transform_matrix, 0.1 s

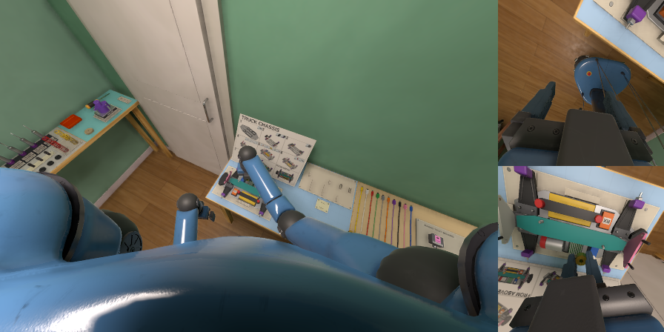R 475 55 927, -1 0 -100, -8 100 0, 20. L 255 250 904, 0 0 -100, 0 -100 0, 94. Base. Camera 96 7 1727, 49 5 -87, 11 -99 0
right matrix: -0.997 -0.075 -0.006 0.475 -0.075 0.997 -0.001 0.055 0.006 -0.001 -1.000 0.927; gripper: 0.020
left matrix: 1.000 0.000 0.001 0.255 0.000 -1.000 0.001 0.250 0.001 -0.001 -1.000 0.904; gripper: 0.094
base: 0.000 0.000 0.000

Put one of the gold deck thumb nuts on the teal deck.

right matrix: -0.944 -0.331 0.003 0.474 -0.331 0.944 -0.001 0.091 -0.002 -0.002 -1.000 0.921; gripper: 0.000
left matrix: 1.000 0.000 0.001 0.255 0.000 -1.000 0.000 0.250 0.001 0.000 -1.000 0.904
